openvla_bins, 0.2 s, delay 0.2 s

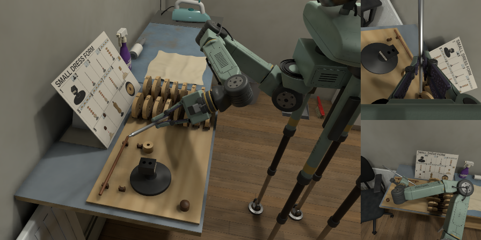R -60 4 822, -90 34 28, -37 -93 -5, 9. Base. Camera 756, 4 -76 -65

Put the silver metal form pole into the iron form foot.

129 130 117 87 124 152 0 128 128 128
